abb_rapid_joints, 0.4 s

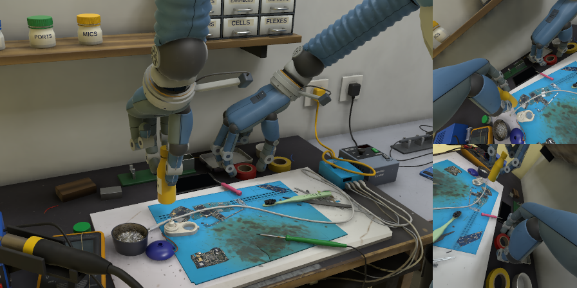R joints 95 -6 23 51 25 -31 -96, 800 60 31, 9 0 -100, 20 98 2, 58, tips 27 32 198, 42 115 200, 11 116 200, -18 65 107. L joints 130 7 -4 118 -7 26 0, 661 328 142, 2 1 -100, -100 0 -2, 29, tips 27 -47 197, 42 -101 199, 11 -101 199, -19 -69 90. Torso joints 325. Camera -136 594 584, 82 -39 -42, -42 -91 3
T_ROB_R: MoveAbsJ [94.8,-5.7,23.1,50.6,25.1,-30.7,-96.2], vmax, fine, tool0;
T_ROB_R: g_MoveTo 57.7;
T_ROB_R: Set_thumb [27.0,32.3,197.9];
T_ROB_R: Set_index [41.6,115.3,199.7];
T_ROB_R: Set_middle [10.9,116.4,199.6];
T_ROB_R: Set_ring [-18.4,64.8,106.9];
T_ROB_L: MoveAbsJ [130.3,6.5,-3.9,117.7,-7.2,26.3,-0.4], vmax, fine, tool0;
T_ROB_L: g_MoveTo 28.5;
T_ROB_L: Set_thumb [26.8,-46.6,197.3];
T_ROB_L: Set_index [41.7,-101.1,199.4];
T_ROB_L: Set_middle [11.1,-101.0,199.1];
T_ROB_L: Set_ring [-19.2,-69.2,89.6];
Set_torso [324.7];

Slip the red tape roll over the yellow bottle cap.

T_ROB_R: MoveAbsJ [94.4,-5.8,23.2,50.2,25.0,-30.3,-96.5], vmax, fine, tool0;
T_ROB_R: g_MoveTo 39.8;
T_ROB_R: Set_thumb [26.7,36.9,197.1];
T_ROB_R: Set_index [41.7,111.6,198.8];
T_ROB_R: Set_middle [10.9,113.1,198.7];
T_ROB_R: Set_ring [-18.4,64.8,104.9];
T_ROB_L: MoveAbsJ [132.4,-2.4,0.7,130.2,0.6,35.3,1.8], vmax, fine, tool0;
T_ROB_L: g_MoveTo 13.6;
T_ROB_L: Set_thumb [27.7,-56.2,195.0];
T_ROB_L: Set_index [41.5,-96.2,198.2];
T_ROB_L: Set_middle [10.9,-96.9,197.6];
T_ROB_L: Set_ring [-19.3,-69.2,89.5];
